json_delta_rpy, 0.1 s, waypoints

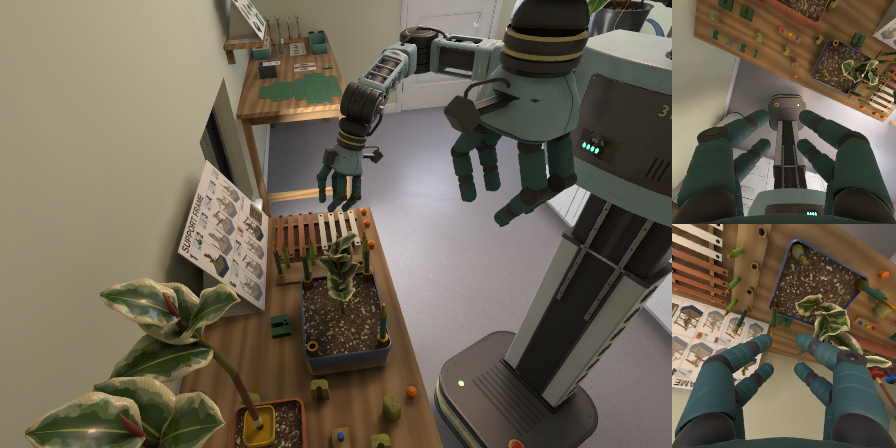R 486 -348 344, 34 0 -94, 0 100 0, 24, tips 18 -20 131, 19 20 131, -19 20 131, -19 -20 131. L 483 40 595, 0 0 -100, 0 -100 0, 30, tips 19 23 131, 19 -23 131, -19 -23 131, -19 23 131. Base. Camera 778 234 834, -34 -68 -65, -87 49 -6

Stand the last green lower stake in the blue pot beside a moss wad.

{"right": {"position": {"x": -0.2, "y": 1.7, "z": 0.8}, "rotation": {"roll": 0.2, "pitch": 0.2, "yaw": 0.2}, "index": {"index_x": 0.0, "index_y": -0.3, "index_z": -0.1}, "middle": {"middle_x": 0.0, "middle_y": 0.3, "middle_z": 0.1}, "ring": {"ring_x": 0.0, "ring_y": 0.4, "ring_z": 0.1}}, "left": {"position": {"x": 0.0, "y": 1.2, "z": -0.3}, "grip": 0.26, "thumb": {"thumb_x": 0.0, "thumb_y": 0.0, "thumb_z": -0.7}, "index": {"index_x": 0.0, "index_y": 0.2, "index_z": 0.1}, "middle": {"middle_x": 0.0, "middle_y": 0.2, "middle_z": 0.1}, "ring": {"ring_x": 0.0, "ring_y": -0.2, "ring_z": 0.1}}, "base": {"forward": 38.2, "left": -53.6, "turn_left": -1.2}}
